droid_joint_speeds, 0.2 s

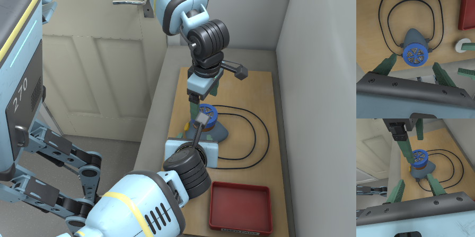R joints 111 51 -102 97 134 -40 117, 530 -128 969, 10 79 -61, 99 -12 0, 60. L joints 129 -2 -121 63 -59 72 -157, 563 -13 972, -1 0 -100, -53 -85 0, 95. Torso joints 444. Base. Camera 512 -537 1552, -3 63 -77, 100 0 -4

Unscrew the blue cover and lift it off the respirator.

[-0.17, -0.06, -0.01, -0.04, -0.06, 0.15, -0.06, 0.66, -0.11, 0.00, 0.03, -0.03, -0.11, -0.03, 0.02, 0.18, -0.003, 0.000, 0.000, 0.00]
